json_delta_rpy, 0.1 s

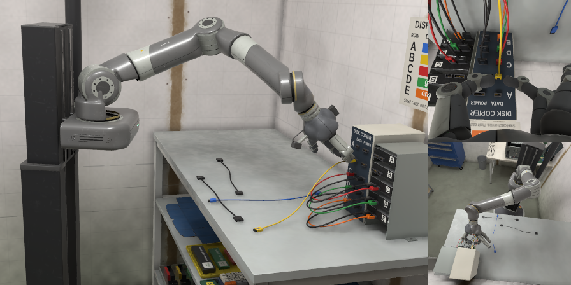R 809 -145 184, 64 20 -74, -30 95 0, 16, tips 0 -21 158, 30 124 157, 0 18 160, -30 125 157. Base. Camera 432 -1663 613, 0 97 -26, 100 2 5

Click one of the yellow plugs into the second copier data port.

{"arm": {"position": {"x": 1.6, "y": 0.4, "z": -1.8}, "grip": 0.05, "thumb": {"thumb_x": 0.0, "thumb_y": 1.7, "thumb_z": -0.5}, "index": {"index_x": 0.0, "index_y": -0.5, "index_z": 0.9}, "middle": {"middle_x": 0.0, "middle_y": -1.9, "middle_z": -0.3}}}
